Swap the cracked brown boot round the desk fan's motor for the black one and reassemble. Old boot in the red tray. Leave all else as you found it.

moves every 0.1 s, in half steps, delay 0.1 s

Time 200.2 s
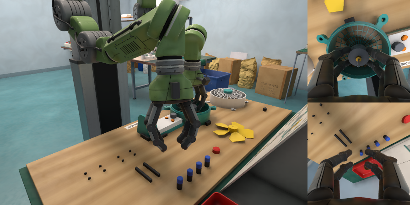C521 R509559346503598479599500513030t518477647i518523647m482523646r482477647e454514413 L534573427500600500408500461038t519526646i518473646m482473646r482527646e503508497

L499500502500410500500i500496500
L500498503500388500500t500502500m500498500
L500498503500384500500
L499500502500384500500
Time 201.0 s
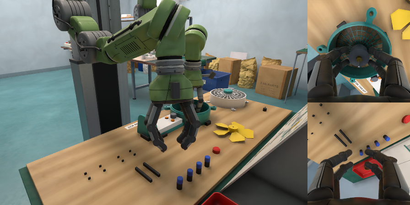C521 R509559346503598479599500513030t518477647i518523647m482523646r482477647e454514413 L534573427500600500537500407048t519532646i518468646m482468646r482532646e503515497

L499498502501384498500
L499498502501384498500
L499500502500384500500
L499500502500384500500
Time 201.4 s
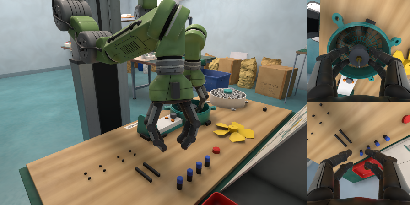C521 R509559346503598479599500513030t518477647i518523647m482523646r482477647e454514413 L534573427500600500595500470048t519532646i518468646m482468646r482532646e503518497

L499500502500384500500
L499498502500384500500
L500498500500384500500
L499500502500384500500
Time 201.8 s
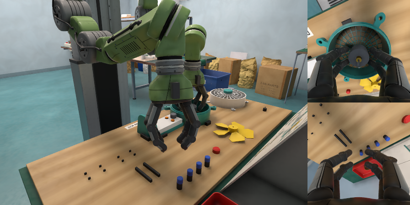C521 R509559346503598479599500513030t518477647i518523647m482523646r482477647e454514413 L534573427500600500583500555048t519532646i518468646m482468646r482532646e503521496

L499500502500386500500
L499498502500386500500
L499498502500384500500
L500500503500384500500
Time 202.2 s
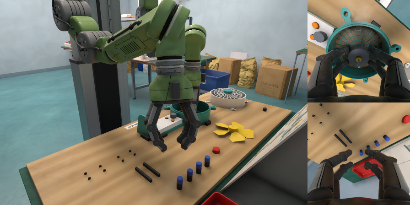C521 R509559346503598479599500513030t518477647i518523647m482523646r482477647e454514413 L534573427500600500510500600048t519532646i518468646m482468646r482532646e503524496

L500498503500384500500t500498500i500502500m500501500r500499500
L499498502500384500500t500495500i500505500m500504500r500496500
L499498502500390500500
L499500502500428500500t500495500i500505500m500504500r500496500
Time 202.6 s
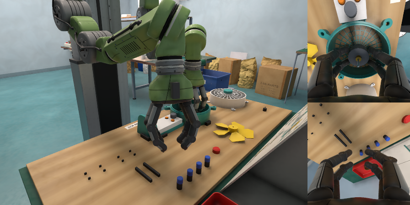C521 R509559346503598479599500513030t518477647i518523647m482523646r482477647e454514413 L534573427500600500429499571042t519529646i518471646m482470646r482531646e503526496

Lt500495500i500505500m500504500r500496500
Li500505500r500496500
Lt500501500i500499500m500504501r500496501
L499498502498506499500m500499501r500496501
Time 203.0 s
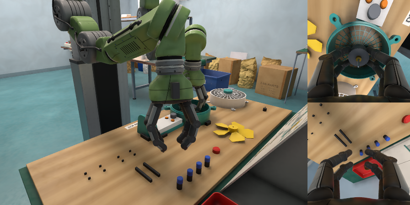C521 R509559346503598479599500513030t518477647i518523647m482523646r482477647e454514413 L534573427500600500416499554036t519526647i518474647m482473646r482526646e503526495

L499500502500544500500t500496499i500505499m500503499r500497499
L499500502500590500500t500488497i500517496m500514496r500486496
L499500502500612500500t500484495i500523493m500521493r500480493
L499498502500616500500t500484494i500525491m500523492r500477492
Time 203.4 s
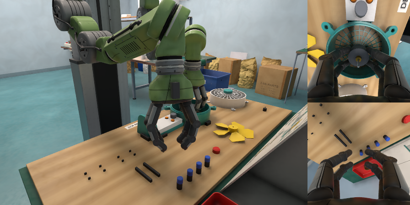C521 R510559346503598479599500513030t518477647i518523647m482523646r482477647e454514413 L534573427500600500448500586033t519524646i518475647m482475646r482524646e503525496

L499498502500616500500t500482493i500527489m500525490r500475490
L499498502500616500500t499480492i500530487m500528488r500472488
L499498502500616500500t499478491i500532486m500530487r500469486
L499498502500616500500
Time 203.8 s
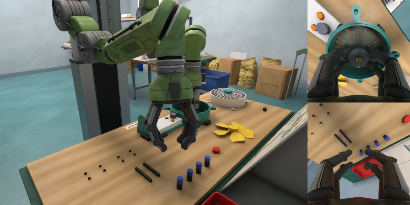C521 R510559346503598479599500513030t518477647i518523647m482523646r482477647e454514413 L534573427500600500534500594031t519523646i518476646m482476646r482524646e503523496

L499498502500616500500
L499498502500616500500r500470487
L499498502500616500500
L499498502500616500500
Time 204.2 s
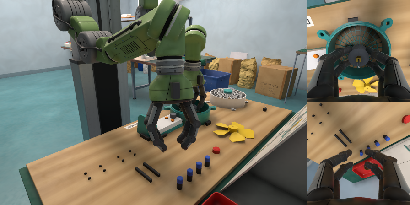C521 R510559346503598479599500513030t518477647i518523647m482523646r482477647e454514413 L534573427500600501594500533031t519523646i518476646m482476646r482523646e503521496

L499498502500616500500
L499498502499616502500
L499498502499616502500
Re501502498 L499498502498616499500e499480502
